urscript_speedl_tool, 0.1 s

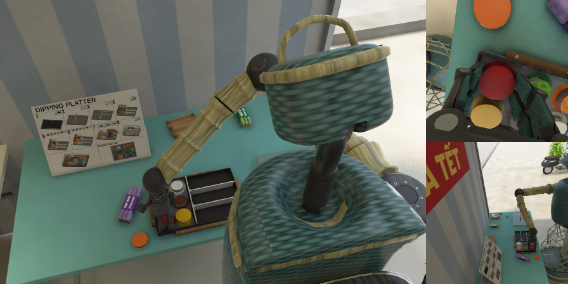R -213 1187 711, 0 100 0, -24 0 97, 54. Base. Camera 2039, -2 74 67, 100 3 0

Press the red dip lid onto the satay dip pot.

speedl(in_tool([0.001, 0.001, -0.011, 0.00, 0.00, 0.00]), a=5)
rq_move(97)
set_base([0.000, 0.000, 0.00])
